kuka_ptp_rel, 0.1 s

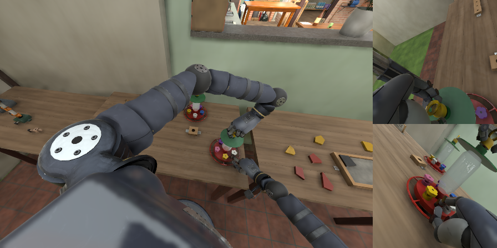R joints 39 34 -81 89 52 -15 -5, 470 -7 807, 14 27 -95, 46 83 31, 0, tips 33 78 94, 29 111 121, 5 40 64, -10 38 58, -22 37 54. L joints 87 10 -105 61 111 -108 -154, 511 95 1002, 0 -1 -100, 91 -42 0, 24, tips 15 -26 124, 24 -66 126, 6 -65 126, -10 -42 56, -22 -42 51. Torso joints 798. Base. Head 41 52. Camera 105 48 1503, 47 41 -79, 66 -75 0

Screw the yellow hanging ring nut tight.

R: PTP_REL {A1 0.06, A2 0.06, A3 -0.09, A4 -0.01, A5 0.13, A6 0.11, A7 -0.06}
L: PTP_REL {A1 0.00, A2 -0.10, A3 -0.01, A4 -0.10, A5 0.01, A6 -0.03, A7 0.02}
L: GRIP(31.8)
L: SET_middle({middle_x 0.0, middle_y -2.3, middle_z -0.4})
L: SET_ring({ring_x 0.0, ring_y 1.1, ring_z 3.1})
L: SET_little({little_x -0.2, little_y 1.0, little_z 2.5})
